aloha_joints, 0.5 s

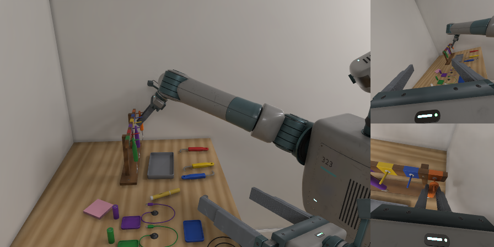R joints 113 41 95 79 109 82 -105, 391 -912 946, 60 -23 -76, -36 -93 0, 24. L joints 54 34 -21 133 -90 57 -12, 490 22 1172, 21 -97 -7, -94 -19 -29, 128. Torso joints 594. Base. Camera 744 345 1495, -40 -83 -40, -90 43 1
[0.940, 0.598, -0.367, 2.328, -1.575, 0.995, -0.208, 1.00, 1.972, 0.713, 1.655, 1.385, 1.909, 1.424, -1.824, 0.19, 0.594, 0.000, 0.000, 0.000]

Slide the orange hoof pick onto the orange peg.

[0.940, 0.598, -0.367, 2.328, -1.575, 0.995, -0.208, 1.00, 1.967, 0.713, 1.661, 1.374, 1.911, 1.416, -1.815, 0.36, 0.594, 0.000, 0.000, 0.000]
